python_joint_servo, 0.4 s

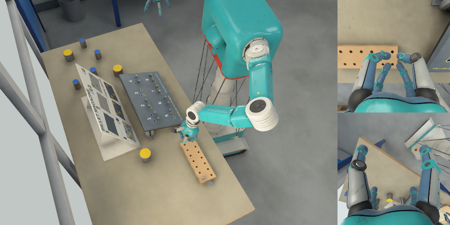R joints 58 100 -57 130 100 -80 -45, 322 -399 215, 0 0 -100, 0 100 0, 126, tips 0 -73 123, 72 0 123, 0 72 123, -72 0 123. L joints 76 88 -104 122 -110 52 23, 379 401 81, 18 3 -98, 81 -58 13, 22, tips 0 18 124, 18 0 123, 0 -18 123, -18 0 123. Torso joints 514. Base. Camera 625 998 1303, -14 -52 -84, -97 26 0
right.servo_j([1.008, 1.754, -0.999, 2.266, 1.738, -1.401, -0.790])
right.gripper.move(0.126)
right.move_thumb(0.000, -0.073, 0.123)
right.move_index(0.072, 0.000, 0.123)
right.move_middle(0.000, 0.072, 0.123)
right.move_ring(-0.072, 0.000, 0.123)
left.servo_j([1.331, 1.530, -1.808, 2.138, -1.917, 0.903, 0.401])
left.gripper.move(0.022)
left.move_thumb(0.000, 0.018, 0.124)
left.move_index(0.018, 0.000, 0.123)
left.move_middle(0.000, -0.018, 0.123)
left.move_ring(-0.018, 0.000, 0.123)
torso.move(0.514)
base.move(0.000, 0.000, 0.000)

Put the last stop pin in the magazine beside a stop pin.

left.servo_j([1.275, 1.662, -1.814, 1.911, -1.592, 0.870, -0.117])
left.move_thumb(0.000, 0.017, 0.123)
left.move_middle(0.000, -0.017, 0.123)
left.move_ring(-0.017, 0.000, 0.123)
